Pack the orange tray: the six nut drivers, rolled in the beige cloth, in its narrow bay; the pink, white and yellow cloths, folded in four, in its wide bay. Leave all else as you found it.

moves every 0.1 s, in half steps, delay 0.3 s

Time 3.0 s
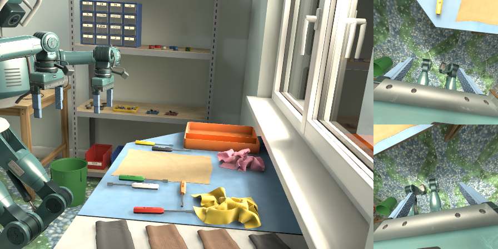C516 R399576527499600500480500402110e353531468 L425590602500600500480500402110e418545675

hold
B503499501
B511497503
B522493505
B533490507
B543487510
B551485512
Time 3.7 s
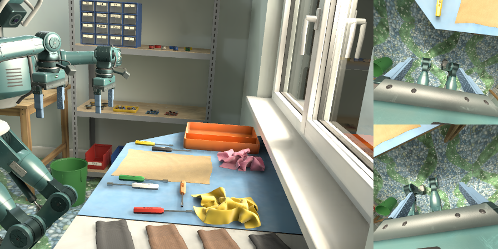C516 R402576526500600500481500402110e355531468 L427590601500600500481500402110e419545675

B556483513
B560482514
B561482514
B561482514
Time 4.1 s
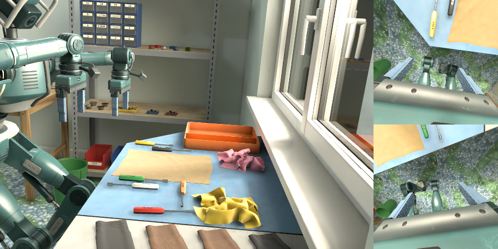C516 R419576520500600500484500401110e376531460 L443590596500600500484500401110e433545669

B559483514
B554484513
B548485511
B540488509
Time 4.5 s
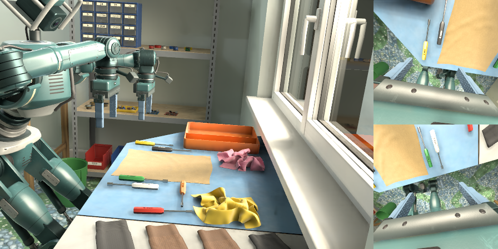C516 R448576512499600500488500401110e406531450 L468590588499600500488500401110e455545661

B531491507
B521494505
B510497503
hold
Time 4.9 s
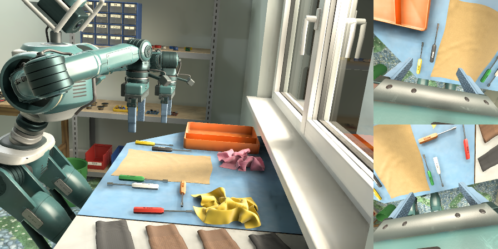C516 R473576505499600500492500400110e432531442 L490590582499600500492500400110e473545655

hold
hold
hold
hold
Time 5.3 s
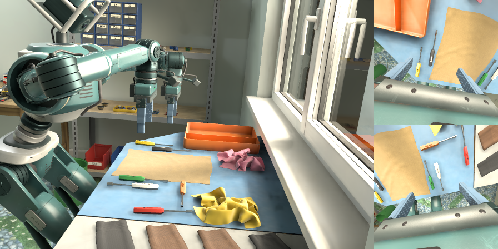C516 R477576504499600500493500400110e439531441 L494590582499600500493500400110e478545654

hold
R498500501
R498502507504500502500
R497504515509502506500
R494506525515504506500
R492506536522506509500e500502500
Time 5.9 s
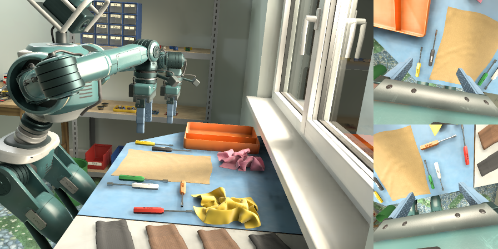C516 R477576504499600500492500400110e438531441 L494590582499600500493500400110e478545654

R490504546525508513500
R487500555531512514500e501502502
R486498564536516518500e498504497
R489490568541518521500e500510497
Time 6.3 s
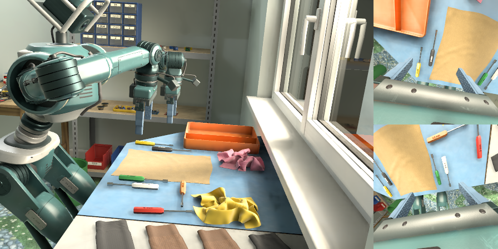C516 R475577511494599513488513401110e439532441 L494590582499600500493500400110e478545654

R493482573545522526500e504514499
R498472577549528528500e502512499
R508462577550534530500e500514497
R521452574551540534500e502512499
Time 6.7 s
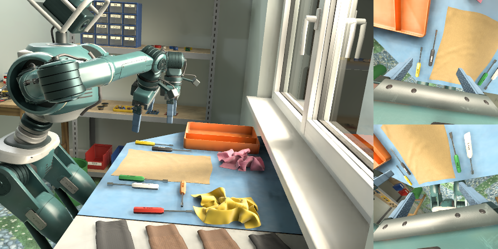C516 R473576526483589542473537411110e439533441 L494590582499600500493500400110e478545654

R537444568553546540500e502514499
R556440558554552544500e499514496
R577440542554558547500e500516497
R597446524552564551500e500518497
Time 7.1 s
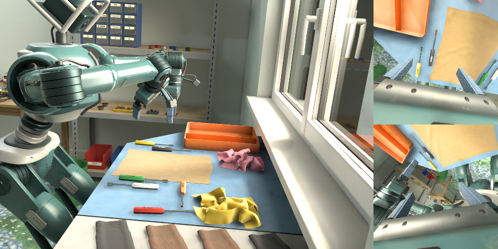C516 R476567542482562577440555442110e440536440 L494590582499600500493500400110e478545654

R614460501550568555500e502522499
R630480479545572559500e502518499
R636504457541576564500e502520499
R627528446536574563500e503516500
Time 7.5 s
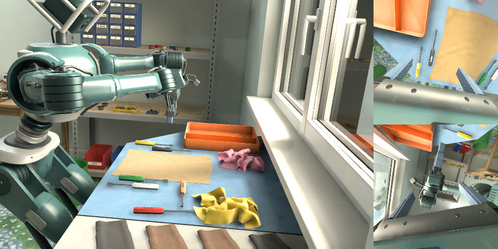C516 R491556550502528596410542490110e441539440 L494590582499600500493500400110e478545654

R600552456526566558500e509512506
R563572484516556553500e520512513
R532586503503546550500e529510518
R524584492498544550500e527504519
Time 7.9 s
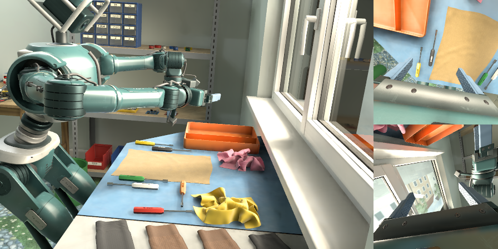C516 R522558541552510585416487553110e441543440 L494590582499600500493500400110e478545654

R535570461496552551500e522500516
R545556428496558551500e515492513
R540538414496560548500e511478512
R523538412496558548500e512482513
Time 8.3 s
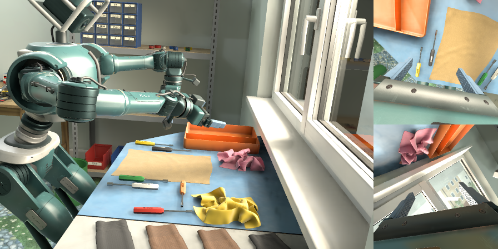C516 R530576538572533561452459578110e447545444 L494591582499600500493500400110e478545654

R503532418496556548500e511484512
R483534422499554551500
R470534425507556552500
R460530428516564551500
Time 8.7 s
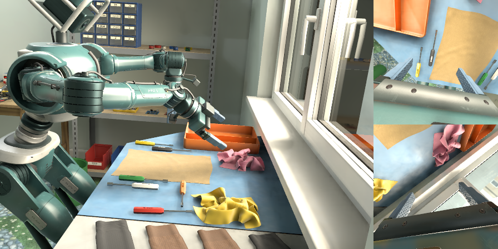C516 R537584522575558531500453588110e449542446 L494590582499600500493500400110e478545654

R451526432520570550500e494504495
R445520441521568547500e492508493
R444516450517562542500e491510492
R444508460513556540500e496510495
